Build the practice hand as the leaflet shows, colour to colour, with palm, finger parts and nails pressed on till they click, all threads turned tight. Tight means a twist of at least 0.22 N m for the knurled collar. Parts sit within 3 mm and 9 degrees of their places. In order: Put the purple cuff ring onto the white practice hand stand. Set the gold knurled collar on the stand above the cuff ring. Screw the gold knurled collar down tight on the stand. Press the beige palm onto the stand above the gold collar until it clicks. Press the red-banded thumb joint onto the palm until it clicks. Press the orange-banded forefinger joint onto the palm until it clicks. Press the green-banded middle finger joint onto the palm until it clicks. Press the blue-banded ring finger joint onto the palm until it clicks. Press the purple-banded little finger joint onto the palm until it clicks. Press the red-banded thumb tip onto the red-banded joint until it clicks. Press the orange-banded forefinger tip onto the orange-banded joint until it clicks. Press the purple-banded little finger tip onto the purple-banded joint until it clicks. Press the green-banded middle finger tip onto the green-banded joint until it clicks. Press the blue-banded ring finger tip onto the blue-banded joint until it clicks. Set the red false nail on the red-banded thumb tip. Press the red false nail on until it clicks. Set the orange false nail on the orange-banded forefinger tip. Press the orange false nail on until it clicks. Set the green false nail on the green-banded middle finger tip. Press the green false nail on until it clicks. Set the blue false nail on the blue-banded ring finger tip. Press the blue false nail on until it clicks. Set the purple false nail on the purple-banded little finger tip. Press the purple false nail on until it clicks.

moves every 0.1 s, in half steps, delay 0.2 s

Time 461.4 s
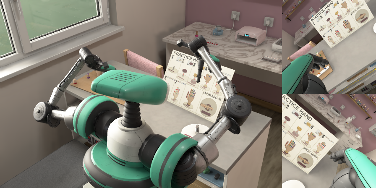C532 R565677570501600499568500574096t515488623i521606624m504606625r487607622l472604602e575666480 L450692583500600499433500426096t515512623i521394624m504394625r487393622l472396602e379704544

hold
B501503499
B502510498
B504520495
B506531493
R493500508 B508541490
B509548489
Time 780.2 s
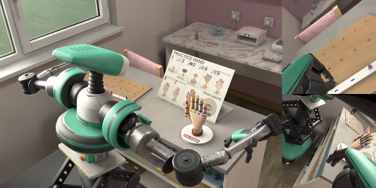C532 R582716475500600500430500571065t515507624i524587626m507587625r490541566l479539560e527686433 L426736677500600500438500421000t515459625i516446626m507456563r490458556l478458551e343696607

L591456442r499499500
L590456443499502498500
L590456443
L588456441
L588456441500502500500
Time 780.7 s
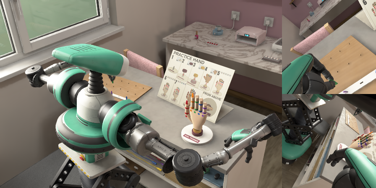C532 R582716475500600500430500571065t515507624i524587626m507587625r490541566l479539560e527687433 L449725661500600500437501422000t515459625i516446626m507455563r490457556l478458551e352690621

L590458440
L589458439502502499500
Re500502500 L588460437500502497500e587448549
L585460434
L585460434500502500500
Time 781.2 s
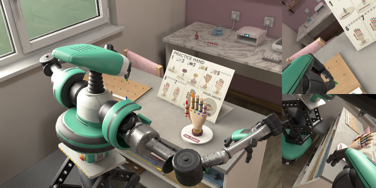C532 R582716475500600500430500571065t515507624i524587626m507587625r490541566l479539560e527687433 L471714645501600501436501423000t515459625i516446626m507455563r490457556l478458551e373679636

L584464432
L583466430
L582466429500502497500e607448502
L582466426e606448493
L581466424e603452485
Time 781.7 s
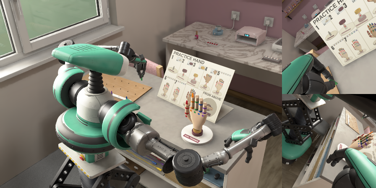C532 R582716475500600500430500571065t515507624i524587626m507587625r490541566l479539560e527687433 L493705627500600501436501424000t515459625i516446626m507455563r490457556l478458551e400665641

L580468423502502499500e604458477
L577472422e603464468
L577472422500502497500e596470463
L576474421e597472453
L576474418500502497500e592474446
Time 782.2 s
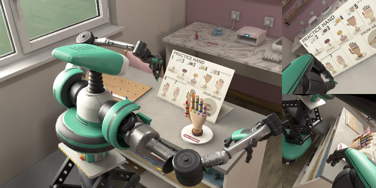C532 R582716475500600500430500571065t515507624i524587626m507587625r490541566l479539560e527687433 L513697606501600502434502425000t515459625i516446626m507455563r490457556l478458551e427654634

L572476416e589478439
L572476416502502499500e583482433
L574474417e578484427
L574474417500502497500e573488420
L572476416500502497500e568492414
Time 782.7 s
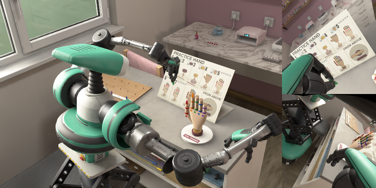C532 R582716475500600500430500571065t515507624i524587626m507587625r490541566l479539560e527687433 L532691584501600502433502426000t515459625i516446626m507455563r490457556l478458551e450649617

L572476416500502497500e562496408
L569478421500502497500
L558488434500502497500
L535508460500502497500
L515524487
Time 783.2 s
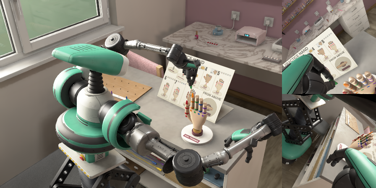C532 R582716475500600500430500571065t515507624i524587626m507587625r490541566l479539560e527687433 L550686562501600502432502427000t515459625i516446626m507455563r490457556l478458551e465649594

L502522503
hold
hold
hold
L485488511
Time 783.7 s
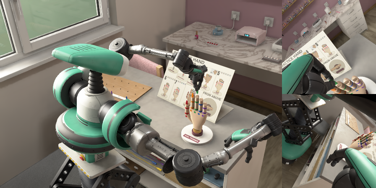C532 R582716475500600500430500571065t515507624i524587626m507587625r490541566l479539560e527687433 L554690559502600502432503427000t515459625i516446626m507455563r490457556l478458551e467651593

L468478528502498499500
L446480551e457478560
L429492566500496500500e443478575
L418500574500496500500
L414502576
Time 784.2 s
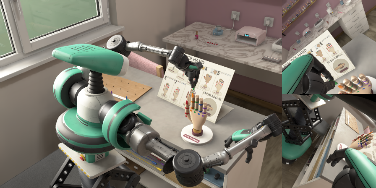C532 R582716475500600500430500571065t515507624i524587626m507587625r490541566l479539560e527687433 L546686566503600503433505426000t515459625i516446626m507455563r489457556l478458551e459647604

L414502576501498502500
L414500576501496502500
L414500576503496500500e415504564
L414500576e409508558
L414500576501496502500e405514553
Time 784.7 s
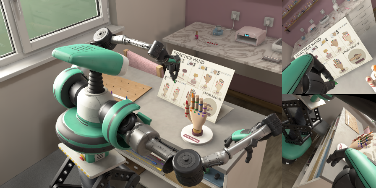C532 R582716475500600500430500571065t515507624i524587626m507587625r490541566l479539560e527687433 L525686587505600504435507424000t515459625i516446626m507455563r490457556l478458551e439647625

L416502578501496502500e403520547
L416500578500496500500e399526541
L414500576500496500500e397534535
L414500576503496500500e395536526
L416500578e394540517
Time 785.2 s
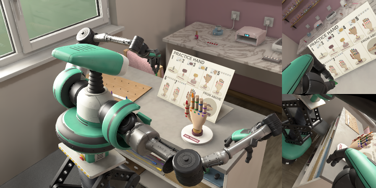C532 R582716475500600500430500571065t515507624i524587626m507587625r490541566l479539560e527687433 L504686607506600506437508423000t515459625i516446626m507455563r490457556l478458551e413653637

L417500577503498500500e393544508
L416500575502496499500e396548499
L416500575
L414500576502496499500
L416502578
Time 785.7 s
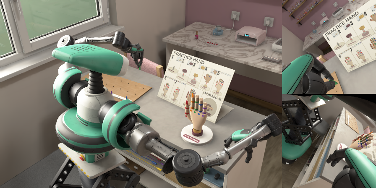C532 R582716475500600500430500571065t515507624i524587626m507587625r490541566l479539560e527687433 L482686628508599508440511421000t515459625i516446626m507455563r490457556l478458551e385666638

L417500577503496500500
L417502577503496500500
L419510573503496500500
L436540558
L456574539
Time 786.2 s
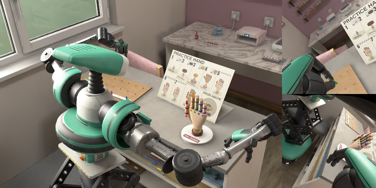C532 R582716475500600500430500571065t515507624i524587626m507587625r490541566l479539560e527687433 L461687648508599510442513420000t515459625i516446626m507455563r490457556l478458551e363681631

L478600518t502491497
Re500498500 L492610506e465536466
L499612498e473530470
L500612497e475522471
L499614498e484512477
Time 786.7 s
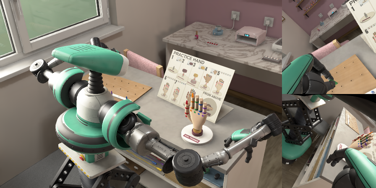C532 R582716475500600500430500571065t515507624i524587626m507587625r490541566l479539560e527687433 L453709656508599510443513419000t516459625i516446626m507455563r489457556l478458551e353691621

L499612498
L498606497
L499592498
L499570498
L499548498
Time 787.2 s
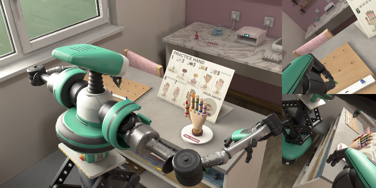C532 R582716475500600500430500571065t515507624i524587626m507587625r490541566l479539560e527687433 L453737655508599510443513419000t516459625i516446626m507455563r489457556l478458551e350692617

L499524498
hold
hold
hold
hold
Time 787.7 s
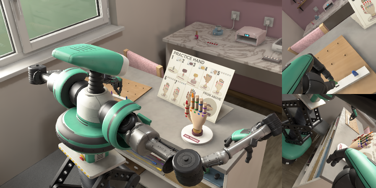C532 R582716475500600500430500571065t515507624i524587626m507587625r490541566l479539560e527687433 L453746655508599510443513419000t516459625i516446626m507455563r489457556l478458551e350691618

hold
L500498503
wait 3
L499502498498498501500
L495506496495496504500
hold
L499504498
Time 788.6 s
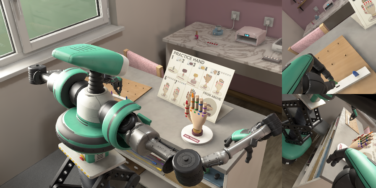C532 R582716475500600500430500571065t515507624i524587626m507587625r490541566l479539560e527687433 L453746655508599509444512418000t516459625i516446626m507455563r489457556l478458551e350691618

L500504500
L500506500
L500506500
L500506500
L500506500
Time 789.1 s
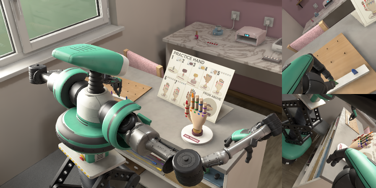C532 R582716475500600500430500571065t515507624i524587626m507587625r490541566l479539560e527687433 L453747655507599508444511418000t516459625i516446626m507455563r489457556l478458551e350691619

hold
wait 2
Lt501496499i501505499
L500500500t500499500i500501500
Lt500501500i500499500
Lt500501500i500498500
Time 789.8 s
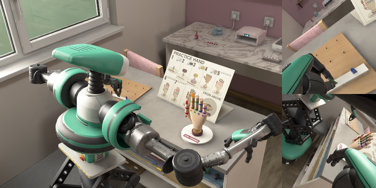C532 R582716475500600500430500571065t515507624i524587626m507587625r490541566l479539560e527687433 L453748655507599508444511418000t516460625i516446626m507455563r489457556l478458551e351691619

Lt500502499i500498499
Lt500503500i499497500
Lt500508500i499492500m500500503r500501502l501502502
Lt500512500i499489500m500501504r500502506l500501503
Lm500501508r500500505l501502506
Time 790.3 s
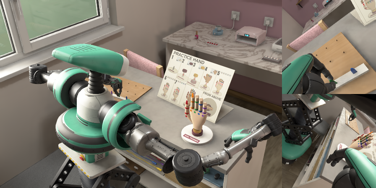C532 R582716475500600500430500571065t515507624i524587626m507587625r490541566l479539560e527687433 L453748655507599508444511418000t515463625i516443626m507455563r490457556l478458551e351691619

Lr500500503
Lm499499504r500500502l500500503
Lm499500502r500500502l500500502
L499492498m500500502r500500502
L499476498m500500502r500500502
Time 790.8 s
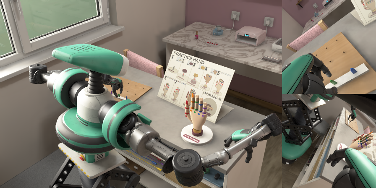C532 R582716475500600500430500571065t515507624i524587626m507587625r490541566l479539560e527687433 L453748655507599508444511418015t515474625i515433625m506456571r490459563l478460557e351691619

L499456498m500500502l501500501e494506492
L499438498e494510492
L499436498r500501501
L499446498
L500462500
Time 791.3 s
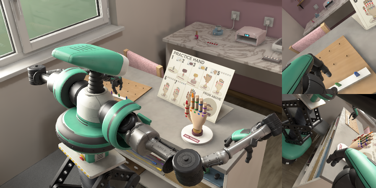C532 R582716475500600500430500571065t515507624i524587626m507587625r490541566l479539560e527687433 L452738654507599509444511418015t515474625i515433625m506457574r490459565l479461559e349692617

L500482500
hold
hold
L500482500t500495500i500505500
L501468502t500495499i500504499
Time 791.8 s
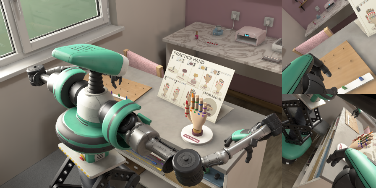C532 R582716475500600500430500571065t515507624i524587626m507587625r490541566l479539560e527687433 L452732654506599508444511418015t515474625i515433625m506457574r490460566l479461559e350692617

L504486505495502504500t500498500i500502500
L505522506489506508500t500499500i500502500
L503556508488508511500t500495499i500505499m500500498r500500499l500500499
L503572508491506509500t500499500i500501500m500500501r500500501l500501500
L502570503t500496499i500504499m500500499r500500499l500500499
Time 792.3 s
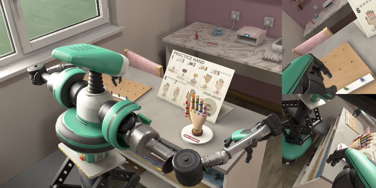C532 R582716475500600500430500571065t515507624i524587626m507587625r490541566l479539560e527687433 L453732655503600503442504419009t515470624i515437625m506457574r490460566l479461559e352690620

L502556499498502501500t500502501i500498501m500500501r500500501l500500501
L499540498
L499528498
L500516500
hold
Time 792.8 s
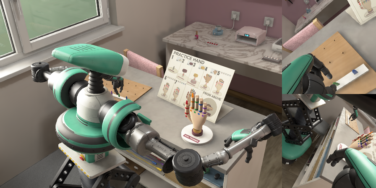C532 R582716475500600500430500571065t515507624i524587626m507587625r490541566l479539560e527687433 L453747655500600500440500420007t515469625i516438626m506457574r490460566l478461560e353689622

hold
hold
L499500498500498500500t500493500i500506500
L498500497
L499500496500498500500t500493500i501506500
Lt500494500i501506500
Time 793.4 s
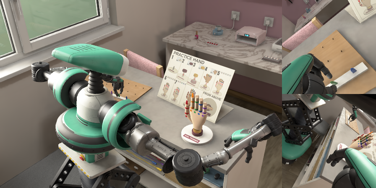C532 R582716475500600500430500571065t515507624i524587626m507587625r490541566l479539560e527687433 L453748655500600500440500420003t515466625i516440626m506457574r490460566l478461560e353689622

L500498500t500494500i501506500
Lt500496499i500504499
Lt500492497i501508497m500500498r500500498l501500498
Lt501490496i502510496m500500497r500500497l501500497
Lt501488496i501507497m500500497r500500497
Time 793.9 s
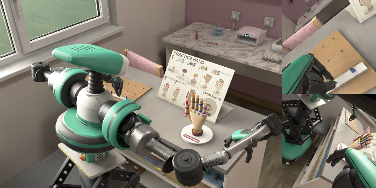C532 R582716475500600500430500571065t515507624i524587626m507587625r490541566l479539560e527687433 L453748655500600500441500419000t515461625i516447626m506457574r490460566l478461560e353689622

L500500500t501489496i501505498m500500497r500500497l501500497
Lm500500497r500500497
Lm500500497r500500497l501500498
Lm500500497r500500497l500500498
L500498500
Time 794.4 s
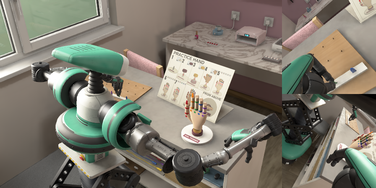C532 R582716475500600500430500571065t515507624i524587626m507587625r490541566l479539560e527687433 L453748655500600500441500419000t515462625i517449625m506457569r490460561l479461555e353689622

L500486500m500500497r500499497l500500498e500506497
L502472499e499506498
L511456492e506502505
L527446483t502488496m500499498r500499499l500499499
L552442470500502500500
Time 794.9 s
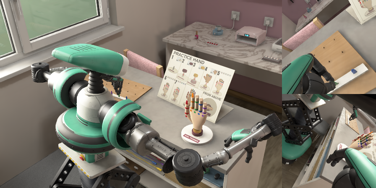C532 R582716475500600500430500571065t515507624i524587626m507587625r490541566l479539560e527687433 L453745655500600500441500419000t515462625i517449625m506457565r490459558l479461553e354690622

L573446455
L583448448500502500500m500499499r499499499l500499499
L586450448
L586450448500502500500e593452551
Re499496498 L585450446500504497500e598448540
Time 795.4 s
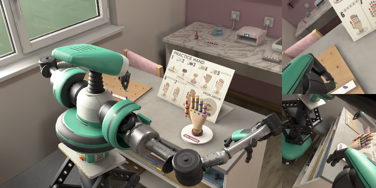C532 R582716475500600500430500571065t515507624i524587626m507587625r490541566l479539560e527687433 L469731644500600501440500420000t515462625i517449625m506455563r490458556l478459551e370683635

L583448445e600448529
L581452444500502500500e604452521
L582450443500502500500e604450511
L582452443
L580454440502502499500
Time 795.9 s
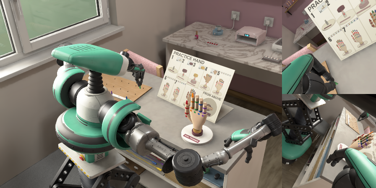C532 R582716475500600500430500571065t515507624i524587626m507587625r490541566l479539560e527687433 L490718630500600501438501422000t515462625i517449625m506455562r490458556l478459551e397669642

L578454437502504499500
L577456432500504497500e595462478
L576458431e592462471
L573458427500502497500e591462462
L572460426502504499500e589468456
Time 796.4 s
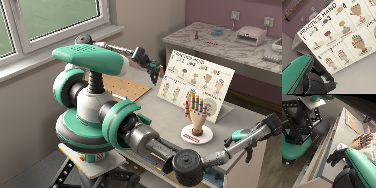C532 R582716475500600500430500571065t515507624i524587626m507587625r490541566l479539560e527687433 L511706613501600501436502423000t515462625i517449625m506455562r490458556l478459551e423659638

L571460424t503488496i500504498r500499499l500499500e584474452
L569464421e582474443
L566466420500502497500
L564464417500504497500
L564466417
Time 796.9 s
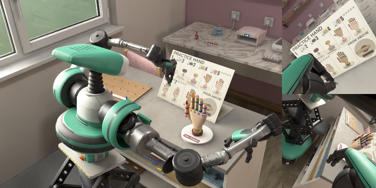C532 R582716475500600500430500571065t515507624i524587626m507587625r490541566l479539560e527686433 L529697592501600502435502424000t516462625i517449625m506455562r490457556l478458551e445651624

L564466414500502497500
L564468414502502496500e558484414
L562468416502504496500
L558474424
L549484435
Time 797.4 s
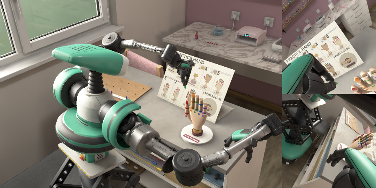C532 R582716475500600500430500571065t515507624i524587626m507587625r490541566l479539560e527687433 L545689570502600502433503426000t516462625i517449625m506455562r490457556l478458551e461648602

L529508462
L511524487
L500522503
hold
hold
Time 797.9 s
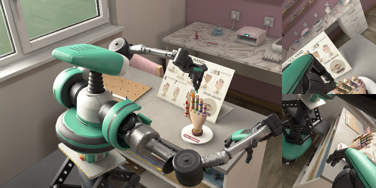C532 R582716475500600500430500571065t515507624i524587626m507587625r490541566l479539560e527687433 L553689558502600502432503427000t516462625i517449625m506455562r490457556l478458551e467651593

hold
hold
hold
L500502503500494500500
L500504503498488501500
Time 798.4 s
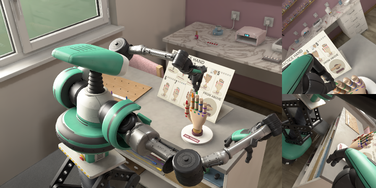C532 R582716475500600500430500571065t515507624i524587626m507587625r490541566l479539560e527687433 L553690559503600502432503427000t516462625i517449625m506455562r490457556l478458551e467651593

L500506503500486503500
L500506503498488501500
L501508502
L501510502500498500500
L501512502e500498497
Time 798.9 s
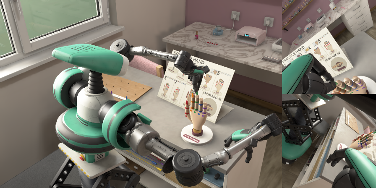C532 R582716475500600500430500571065t515507624i524587626m507587625r490541566l479539560e527687433 L553691559501600502439502421000t516462625i517449625m506455562r490457556l478458551e468652591

L501512502
L501508502
L500508503
L498508501
L498506501
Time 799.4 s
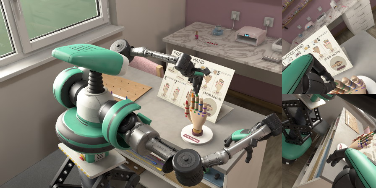C532 R582716475500600500430500571065t515507624i524587626m507587625r490541566l479539560e527687433 L554694560501600502439502420000t516462625i517449625m506455562r490457556l478458551e469652591

L500506500
L500504500
L499504498t502487496i501503499
hold
hold
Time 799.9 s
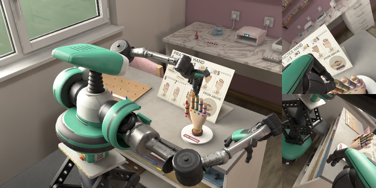C532 R582716475500600500430500571065t515507624i524587626m507587625r490541566l479539560e527687433 L553696560501600502439502420000t516462625i517449625m506455562r490457556l478458551e469653591

L500498500
Lt501491497
Lt500497499i500501500
Lt500501500i500499500
Lt500501500
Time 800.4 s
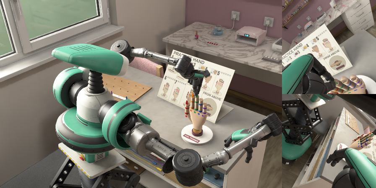C532 R582716475500600500430500571065t515507624i524587626m507587625r490541566l479539560e527687433 L553696560501600502439502420000t516461625i517449626m506455562r490457556l478458551e469653591

Lt501502500i500498501
Li499496501
Lt500504499i499491501m500501502r500501501l500501501
Lt499509500i498489500m500501505r500501502l500500503
Lt499506499m500500505r500502506l500501504
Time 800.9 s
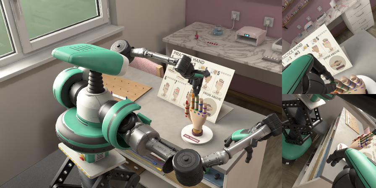C532 R582716475500600500430500571065t515507624i524587626m507587625r490541566l479539560e527687433 L553696560501600502439502420000t516464625i517446626m506455562r490457556l478458551e469653591

Lt500502500i499496499m500503505r500501504l501502506
Lt500499500m500502505r501503504
Lm500501504r500502503l501500502
L499498498r500501503l501500502
L497486492506500495500m500499502
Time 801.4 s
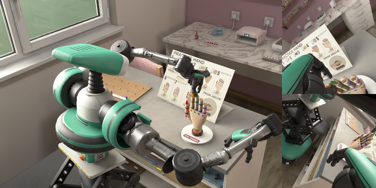C532 R582716475500600500430500571065t515507624i524587626m507587625r490541566l479539560e527687433 L554696560501600502439502420007t515470625i515437625m506458571r490461562l478461558e469653591

L493476487513500491500
L490476483516500488500m500499502r500499501
L487484482518500487500r500499501
L488494484515500489500r500499501
L491500487511500492500
